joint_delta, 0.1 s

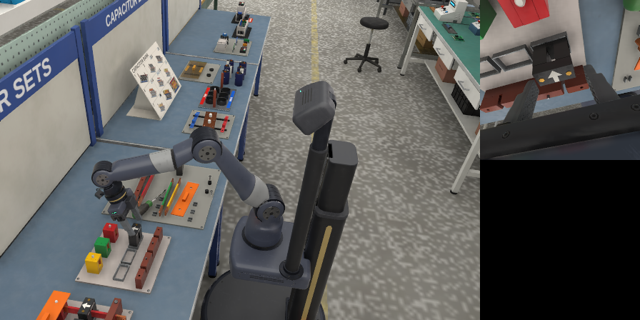R joints -19 46 55 8 101 19, 507 189 892, -39 1 -92, 0 -100 -1, 66. Torso joints 361. Base. Camera 87 1188 1945, 6 -81 -58, -99 -13 8

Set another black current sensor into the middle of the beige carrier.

R515477495470542423486 B500500500
